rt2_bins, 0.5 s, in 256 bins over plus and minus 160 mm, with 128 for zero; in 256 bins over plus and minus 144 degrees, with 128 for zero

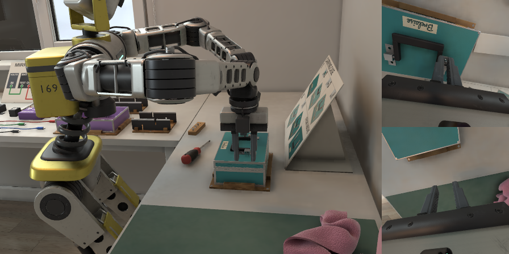R 421 -199 132, 0 0 -100, 97 -25 0, 30. L 455 38 107, 0 0 -100, 25 97 0, 8. Base. Camera 281 -1114 552, 1 94 -34, 100 -3 -6

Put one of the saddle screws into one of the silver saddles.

0 128 116 128 128 128 128 185 129 128 126 128 128 128 243 128 128 128
